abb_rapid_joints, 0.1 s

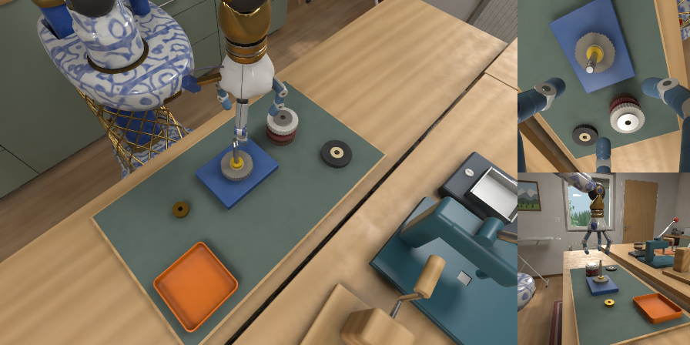R joints -4 22 2 96 -1 62 -121, 521 49 981, 0 0 -100, -60 80 0, 88, tips 0 -52 146, 45 26 147, -45 26 146. Torso joints 490. Base. Camera 786 -190 1411, -33 35 -88, 69 72 2
MoveAbsJ [-4.2,21.8,2.3,95.7,-0.7,62.2,-120.6], vmax, fine, tool0;
g_MoveTo 87.8;
Set_thumb [0.0,-52.2,146.3];
Set_index [44.8,26.0,146.9];
Set_middle [-44.9,25.5,146.0];
Set_torso [489.5];
Set_base [0.0,0.0,0.0];

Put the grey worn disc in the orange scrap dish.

MoveAbsJ [-1.0,21.9,1.6,96.1,-0.7,61.8,-124.4], vmax, fine, tool0;
g_MoveTo 88.5;
Set_thumb [0.0,-52.7,146.2];
Set_index [44.7,26.0,147.0];
Set_middle [-46.0,26.0,146.0];
Set_base [0.0,-0.1,0.0];
